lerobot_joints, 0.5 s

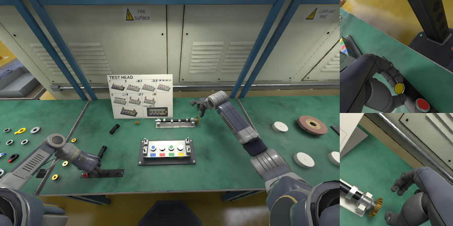R joints 35 48 -61 75 27 -66 24, 625 -200 125, 0 0 -100, 100 2 0, 40, tips 15 19 124, 24 74 126, 6 74 125, -10 40 66, -21 39 60. L joints 87 61 -105 75 98 -87 -120, 311 377 29, 0 0 -100, 33 94 0, 19, tips 15 -29 125, 24 -64 125, 6 -63 126, -10 -42 58, -21 -41 53. Torso joints 652. Base. Camera 112 0 710, 66 -1 -75, -2 -100 0
{"right_j1.pos": 35.4, "right_j2.pos": 48.2, "right_j3.pos": -61.1, "right_j4.pos": 75.2, "right_j5.pos": 27.1, "right_j6.pos": -66.0, "right_j7.pos": 24.4, "right_grip.pos": 42, "right_thumb_x.pos": 14.9, "right_thumb_y.pos": 19.3, "right_thumb_z.pos": 124.1, "right_index_x.pos": 23.7, "right_index_y.pos": 74.1, "right_index_z.pos": 125.7, "right_middle_x.pos": 6.4, "right_middle_y.pos": 74.2, "right_middle_z.pos": 124.9, "right_ring_x.pos": -9.5, "right_ring_y.pos": 40.0, "right_ring_z.pos": 65.9, "right_little_x.pos": -21.1, "right_little_y.pos": 38.8, "right_little_z.pos": 59.6, "left_j1.pos": 86.9, "left_j2.pos": 61.2, "left_j3.pos": -104.7, "left_j4.pos": 74.5, "left_j5.pos": 98.0, "left_j6.pos": -87.1, "left_j7.pos": -120.5, "left_grip.pos": 20, "left_thumb_x.pos": 14.9, "left_thumb_y.pos": -29.4, "left_thumb_z.pos": 124.6, "left_index_x.pos": 23.9, "left_index_y.pos": -63.5, "left_index_z.pos": 125.0, "left_middle_x.pos": 6.5, "left_middle_y.pos": -62.8, "left_middle_z.pos": 125.6, "left_ring_x.pos": -9.6, "left_ring_y.pos": -41.5, "left_ring_z.pos": 58.5, "left_little_x.pos": -21.4, "left_little_y.pos": -40.7, "left_little_z.pos": 53.2, "t1.pos": 651.5, "forward.pos": 0.0, "left.pos": 0.0, "turn_left.pos": 0.0}

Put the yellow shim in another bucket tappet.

{"right_j1.pos": 35.4, "right_j2.pos": 48.2, "right_j3.pos": -61.1, "right_j4.pos": 75.1, "right_j5.pos": 27.0, "right_j6.pos": -65.9, "right_j7.pos": 24.4, "right_grip.pos": 42, "right_thumb_x.pos": 14.9, "right_thumb_y.pos": 18.5, "right_thumb_z.pos": 124.7, "right_index_x.pos": 23.6, "right_index_y.pos": 74.1, "right_index_z.pos": 125.7, "right_middle_x.pos": 6.5, "right_middle_y.pos": 74.3, "right_middle_z.pos": 124.8, "right_ring_x.pos": -9.6, "right_ring_y.pos": 40.0, "right_ring_z.pos": 65.5, "right_little_x.pos": -20.9, "right_little_y.pos": 38.7, "right_little_z.pos": 59.7, "left_j1.pos": 91.7, "left_j2.pos": 62.6, "left_j3.pos": -102.3, "left_j4.pos": 91.8, "left_j5.pos": 99.3, "left_j6.pos": -81.1, "left_j7.pos": -94.9, "left_grip.pos": 4, "left_thumb_x.pos": 15.0, "left_thumb_y.pos": -35.5, "left_thumb_z.pos": 123.3, "left_index_x.pos": 23.5, "left_index_y.pos": -61.2, "left_index_z.pos": 124.3, "left_middle_x.pos": 6.3, "left_middle_y.pos": -59.2, "left_middle_z.pos": 124.4, "left_ring_x.pos": -9.6, "left_ring_y.pos": -41.6, "left_ring_z.pos": 58.2, "left_little_x.pos": -20.8, "left_little_y.pos": -39.9, "left_little_z.pos": 53.9, "t1.pos": 651.9, "forward.pos": 0.0, "left.pos": -0.1, "turn_left.pos": 0.0}
